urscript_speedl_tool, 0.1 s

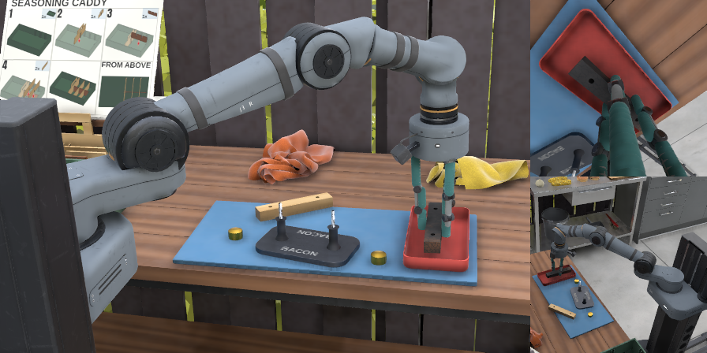R 282 619 1271, 3 100 2, 97 -3 -25, 41. Camera 674, -2 37 93, 100 5 0

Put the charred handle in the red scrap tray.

speedl(in_tool([0.003, -0.005, 0.039, 0.00, 0.00, 0.00]), a=5)
rq_move(183)
